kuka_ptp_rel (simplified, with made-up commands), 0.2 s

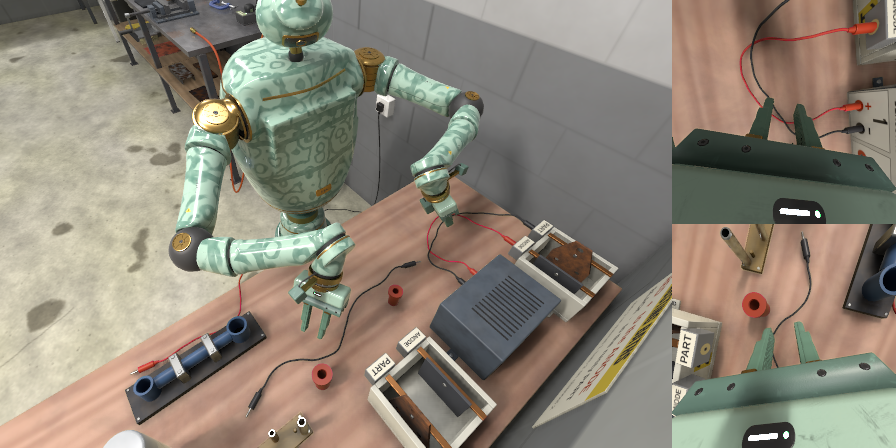R joints 69 42 -66 101 104 -143 -14, 516 -303 119, 21 -40 -89, -89 -46 0, 30. L joints 87 28 -90 101 120 -139 14, 478 178 120, 16 41 -90, 94 -35 1, 30. Torso joints 399. Base. Camera 800 -468 842, -51 41 -76, 62 79 0

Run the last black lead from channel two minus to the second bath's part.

R: PTP_REL {A1 -0.03, A2 -0.11, A3 0.08, A4 -0.26, A5 -0.12, A6 0.05, A7 -0.23}
L: PTP_REL {A1 -0.13, A2 -0.06, A3 0.11, A4 -0.27, A5 -0.13, A6 0.01, A7 -0.24}
SET_base({forward -0.2, left -46.1, turn_left -0.02})
